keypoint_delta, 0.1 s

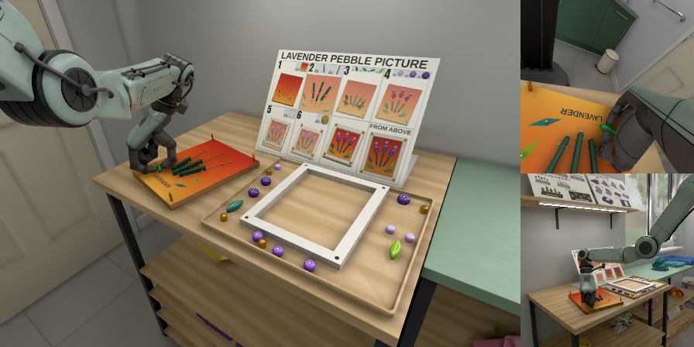R -295 396 691, 12 99 4, -94 13 -32, 4, tips 22 39 129, 24 70 129, 8 54 76, -13 51 67. Base. Camera 416, -3 52 85, 100 6 0

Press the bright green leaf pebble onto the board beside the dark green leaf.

R501497501496501497504500500t501511496i502491496m500500500r500500500 B500500500
